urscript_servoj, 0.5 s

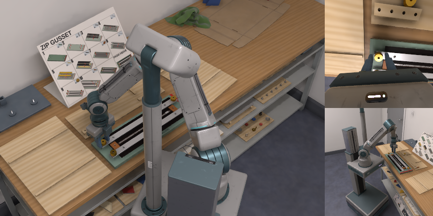R joints -40 42 53 116 -48 47 -131, 138 447 47, 2 1 -100, 95 -31 1, 34. Torso joints 473. Base. Camera -816 -141 1379, 65 23 -72, 34 -94 0
servoj([-0.6908, 0.7303, 0.9273, 2.0184, -0.8441, 0.8202, -2.2777])
rq_move(175)
set_torso([0.473])
set_base([0.000, 0.000, 0.0000])

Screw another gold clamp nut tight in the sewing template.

servoj([-0.7787, 0.6587, 0.7932, 2.0225, -0.7178, 0.7454, -1.7497])
rq_move(215)
set_base([0.000, 0.000, -0.0003])
